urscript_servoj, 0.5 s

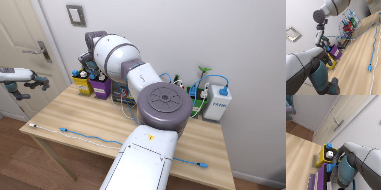R joints 133 13 -90 65 98 -53 -17, 935 153 167, 16 0 -99, 42 90 7, 0, tips 21 43 133, 29 70 136, 9 55 79. L joints 137 78 -92 123 81 -50 11, 696 302 172, 24 0 -97, -78 60 -19, 31, tips 24 -22 136, 24 -94 138, 9 -54 93. Torso joints 283. Base. Camera 357 -289 578, 74 18 -65, 25 -97 2
servoj([2.3172, 0.2287, -1.5711, 1.1312, 1.7058, -0.9171, -0.2884]) # right
rq_move(255) # right
set_thumb([0.021, 0.043, 0.133]) # right
set_index([0.029, 0.070, 0.136]) # right
set_middle([0.009, 0.055, 0.079]) # right
servoj([2.3945, 1.3594, -1.6023, 2.1396, 1.4098, -0.8788, 0.1833]) # left
rq_move(188) # left
set_thumb([0.024, -0.022, 0.136]) # left
set_index([0.024, -0.094, 0.138]) # left
set_middle([0.009, -0.054, 0.093]) # left
set_torso([0.283])
set_base([0.000, 0.000, 0.0000])

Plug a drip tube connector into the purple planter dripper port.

servoj([2.3843, 0.2861, -1.5670, 1.2775, 1.6855, -0.9505, -0.1613]) # right
rq_move(228) # right
set_thumb([0.025, 0.036, 0.133]) # right
set_index([0.026, 0.081, 0.135]) # right
set_middle([0.009, 0.055, 0.096]) # right
servoj([2.4117, 1.2244, -1.5838, 2.1523, 1.3909, -0.9630, 0.2759]) # left
rq_move(225) # left
set_thumb([0.024, -0.034, 0.133]) # left
set_index([0.025, -0.082, 0.135]) # left
set_middle([0.009, -0.054, 0.092]) # left
set_torso([0.286])
